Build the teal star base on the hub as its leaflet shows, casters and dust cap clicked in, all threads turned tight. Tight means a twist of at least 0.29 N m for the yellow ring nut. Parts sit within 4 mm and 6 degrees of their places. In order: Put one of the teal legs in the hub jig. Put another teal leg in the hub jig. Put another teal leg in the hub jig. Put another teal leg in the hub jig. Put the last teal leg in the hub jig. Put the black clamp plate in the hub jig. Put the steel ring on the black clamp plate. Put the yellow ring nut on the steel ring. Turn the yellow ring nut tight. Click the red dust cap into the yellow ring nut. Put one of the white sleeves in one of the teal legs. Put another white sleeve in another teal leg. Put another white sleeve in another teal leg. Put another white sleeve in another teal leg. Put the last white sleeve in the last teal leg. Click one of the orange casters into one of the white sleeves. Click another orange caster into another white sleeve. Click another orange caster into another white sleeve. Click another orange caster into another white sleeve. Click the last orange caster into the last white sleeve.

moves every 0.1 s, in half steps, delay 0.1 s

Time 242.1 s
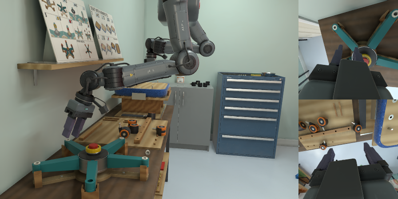C511 R504542647500600500514500599094e587491638 L433576466463593492549527583036e538509494

L601518569504554505500
L600526567506550500500
L601534569507546496500
L598538569510542494500
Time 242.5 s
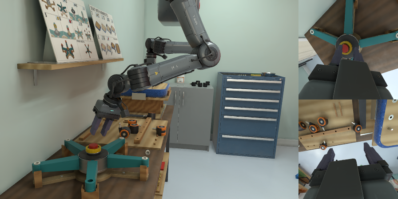C511 R505542647500600500514500599094e587491638 L455580481461592509578528556036e557501495

L597542567511538491500e536476493
L594546564508534488500e526482496
L593552565510534487500e519486494
L590556562508530485500
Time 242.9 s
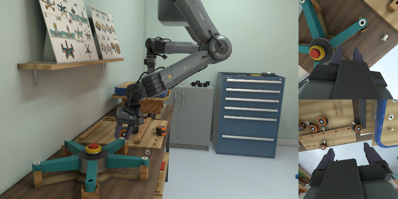C511 R504542647500600500514500599094e587491638 L476589496472593525593519532036e566495493

L589558561507528484500
L582558559507524484500
L570556551505518485500
L546544535502512487500
